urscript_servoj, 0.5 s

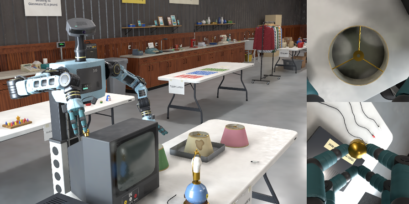R joints 90 77 -80 89 -110 76 -121, 563 -510 440, 46 -23 -86, 58 -65 49, 20, tips 19 -19 131, 19 18 131, -19 6 127, -19 -5 127. L joints 2 65 -38 128 -144 56 -64, 394 213 179, 40 -22 -89, -48 -88 0, 112, tips 19 94 113, 19 -93 114, -19 -93 114, -19 95 113. Torso joints 826. Base. Camera 1582 -1457 857, -56 80 -22, 82 57 -2
servoj([1.5682, 1.3373, -1.3984, 1.5582, -1.9188, 1.3216, -2.1135]) # right
rq_move(209) # right
set_thumb([0.019, -0.019, 0.131]) # right
set_index([0.019, 0.018, 0.131]) # right
set_middle([-0.019, 0.006, 0.127]) # right
set_ring([-0.019, -0.005, 0.127]) # right
servoj([0.0299, 1.1267, -0.6572, 2.2283, -2.5155, 0.9799, -1.1145]) # left
rq_move(0) # left
set_thumb([0.019, 0.094, 0.113]) # left
set_index([0.019, -0.093, 0.114]) # left
set_middle([-0.019, -0.093, 0.114]) # left
set_ring([-0.019, 0.095, 0.113]) # left
set_torso([0.826])
set_base([0.000, 0.000, 0.0000])

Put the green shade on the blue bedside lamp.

rq_move(242) # right
set_thumb([0.019, -0.003, 0.125]) # right
set_index([0.019, -0.007, 0.119]) # right
set_middle([-0.019, -0.005, 0.121]) # right
set_ring([-0.019, 0.005, 0.121]) # right
servoj([0.0101, 1.0828, -0.6906, 2.1593, -2.5640, 0.9281, -1.1320]) # left
set_thumb([0.019, 0.091, 0.116]) # left
set_index([0.019, -0.090, 0.116]) # left
set_middle([-0.019, -0.090, 0.116]) # left
set_ring([-0.019, 0.091, 0.115]) # left
set_base([0.000, 0.000, 0.0003])
